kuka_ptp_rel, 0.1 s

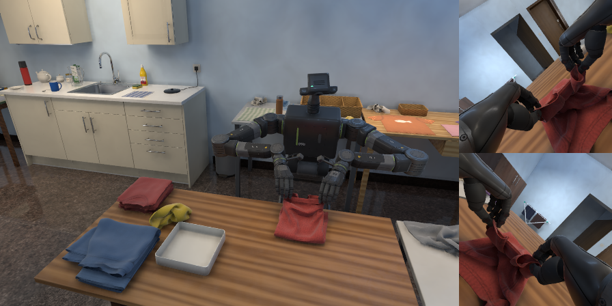R joints 86 44 -84 130 20 -70 76, 513 -65 106, 43 15 -89, 84 29 45, 0, tips 17 45 122, 21 59 126, 3 56 124, -12 51 122, -28 54 109. L joints 86 49 -84 131 21 -65 73, 515 84 106, 43 -16 -89, -83 31 -46, 0, tips 17 -46 122, 22 -61 127, 5 -54 124, -13 -51 122, -27 -53 109. Torso joints 181. Base. Camera 1671 19 843, -87 -26 -42, -28 96 -2

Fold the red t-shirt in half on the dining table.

R: PTP_REL {A1 -0.57, A2 0.03, A3 -0.21, A4 0.31, A5 -0.85, A6 -0.18, A7 0.24}
L: PTP_REL {A1 -0.81, A2 0.19, A3 -0.07, A4 0.35, A5 -1.05, A6 0.05, A7 0.47}
